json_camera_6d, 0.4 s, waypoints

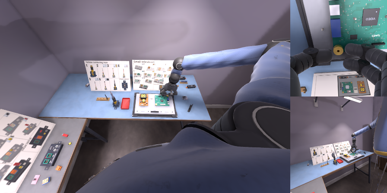R 215 -13 934, -2 51 86, -99 -14 6, 19, tips 0 -22 159, 15 20 160, -15 19 160. Base. Head -22 54. Camera 1578, 0 -58 -81
{"arm": {"position": [0.215, -0.013, 0.934], "rotation": [-0.150, 0.851, -0.504, -0.989, -0.137, 0.063], "gripper": 0.019, "thumb": [0.000, -0.022, 0.159], "index": [0.015, 0.020, 0.160], "middle": [-0.015, 0.019, 0.160]}, "base": [0.000, 0.000, 0.000], "head": [-0.384, 0.944]}

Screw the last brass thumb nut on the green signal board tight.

{"arm": {"position": [0.211, -0.010, 0.935], "rotation": [0.520, 0.739, -0.429, -0.851, 0.402, -0.338], "gripper": 0.020, "thumb": [0.000, -0.022, 0.159], "index": [0.015, 0.020, 0.160], "middle": [-0.015, 0.020, 0.160]}, "base": [0.000, 0.000, 0.000], "head": [-0.384, 0.944]}
